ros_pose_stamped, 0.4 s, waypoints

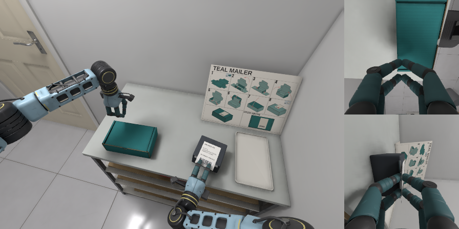R 478 -237 880, 97 -21 -14, 14 -2 99, 0, tips 19 -5 130, 19 7 130, -19 6 130, -19 -6 130. L 594 167 955, 0 0 -100, -100 -4 0, 0, tips 19 7 130, 19 -6 130, -19 -7 131, -19 6 130. Base. Camera 179 -193 1548, 61 17 -78, 25 -97 -1
right_pose: {position: {x: 0.4780, y: -0.2374, z: 0.8804}, orientation: {x: 0.586, y: 0.476, z: 0.410, w: 0.512}}
right_gripper: {position: 0.0000}
right_thumb: {thumb_x: 0.0188, thumb_y: -0.0050, thumb_z: 0.1303}
right_index: {index_x: 0.0186, index_y: 0.0067, index_z: 0.1302}
right_middle: {middle_x: -0.0186, middle_y: 0.0061, middle_z: 0.1302}
right_ring: {ring_x: -0.0186, ring_y: -0.0056, ring_z: 0.1300}
left_pose: {position: {x: 0.5936, y: 0.1672, z: 0.9547}, orientation: {x: 0.723, y: -0.691, z: -0.001, w: 0.001}}
left_gripper: {position: 0.0000}
left_thumb: {thumb_x: 0.0186, thumb_y: 0.0072, thumb_z: 0.1302}
left_index: {index_x: 0.0186, index_y: -0.0060, index_z: 0.1301}
left_middle: {middle_x: -0.0186, middle_y: -0.0065, middle_z: 0.1306}
left_ring: {ring_x: -0.0186, ring_y: 0.0064, ring_z: 0.1303}
base: {forward: 0.0000, left: 0.0000, turn_left: 0.000}

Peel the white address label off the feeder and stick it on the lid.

right_pose: {position: {x: 0.4616, y: -0.2185, z: 0.9388}, orientation: {x: 0.591, y: 0.484, z: 0.406, w: 0.502}}
right_thumb: {thumb_x: 0.0188, thumb_y: 0.0039, thumb_z: 0.1261}
right_index: {index_x: 0.0186, index_y: -0.0079, index_z: 0.1228}
right_middle: {middle_x: -0.0186, middle_y: -0.0085, middle_z: 0.1228}
right_ring: {ring_x: -0.0186, ring_y: 0.0080, ring_z: 0.1227}
left_pose: {position: {x: 0.5925, y: 0.1674, z: 0.9555}, orientation: {x: 0.723, y: -0.691, z: -0.001, w: 0.001}}
left_thumb: {thumb_x: 0.0186, thumb_y: 0.0044, thumb_z: 0.1293}
left_index: {index_x: 0.0186, index_y: -0.0028, index_z: 0.1285}
left_middle: {middle_x: -0.0186, middle_y: -0.0036, middle_z: 0.1284}
left_ring: {ring_x: -0.0186, ring_y: 0.0032, ring_z: 0.1286}
